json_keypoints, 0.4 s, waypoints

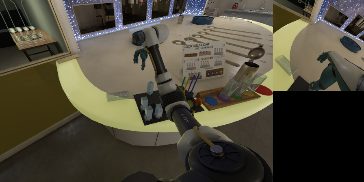R 564 -432 247, 0 15 -99, 98 -18 -3, 76, tips 15 1 125, 24 92 125, 6 93 126, -10 40 66, -21 39 59. Base. Head -35 41. Camera 65 -54 595, 60 -43 -67, -58 -81 0
{"arm": {"points": [564.3, -450.9, 365.1, 516.8, -423.7, 248.0, 611.5, -441.2, 245.1], "thumb": [15.0, 1.1, 124.5], "index": [23.8, 92.3, 125.1], "middle": [6.3, 92.7, 125.5], "ring": [-9.6, 40.0, 65.9], "little": [-21.0, 39.3, 59.3]}, "base": [0.0, 0.0, 0.000], "head": [-0.619, 0.722]}

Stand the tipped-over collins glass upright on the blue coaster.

{"arm": {"points": [593.3, -420.1, 359.7, 546.0, -392.6, 242.4, 641.6, -409.9, 240.0], "thumb": [15.0, 1.2, 124.6], "index": [23.8, 92.5, 125.1], "middle": [6.3, 92.8, 125.5], "ring": [-9.6, 40.8, 66.3], "little": [-21.6, 39.4, 59.7]}, "base": [0.5, 0.6, 0.001], "head": [-0.617, 0.722]}
